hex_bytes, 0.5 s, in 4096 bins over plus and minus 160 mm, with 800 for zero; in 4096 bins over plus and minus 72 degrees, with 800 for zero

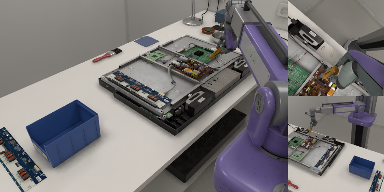R 365 587 1163, -45 76 46, 54 64 -54, 2, tips 16 30 122, 16 63 122, 7 32 70, -8 29 65, -17 31 57. Camera 1596, -1 59 80, 100 2 0

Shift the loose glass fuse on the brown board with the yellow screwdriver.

814817825800800800FFF800800800800800800800800800800800800800800800
